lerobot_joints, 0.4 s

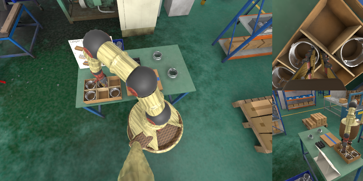R joints -11 32 39 86 1 23 87, 571 109 65, 0 1 -100, -97 -23 0, 15. Torso joints 404. Base. Camera 25 157 1021, 30 -25 -92, -62 -78 0
{"j1.pos": -11.2, "j2.pos": 31.9, "j3.pos": 39.1, "j4.pos": 85.6, "j5.pos": 0.9, "j6.pos": 23.0, "j7.pos": 86.8, "grip.pos": 12, "t1.pos": 403.7, "forward.pos": 0.0, "left.pos": 0.0, "turn_left.pos": 0.0}

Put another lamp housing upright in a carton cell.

{"j1.pos": -11.2, "j2.pos": 32.3, "j3.pos": 39.0, "j4.pos": 85.2, "j5.pos": 1.0, "j6.pos": 23.3, "j7.pos": 86.7, "grip.pos": 23, "t1.pos": 403.6, "forward.pos": 0.0, "left.pos": -0.1, "turn_left.pos": 0.0}
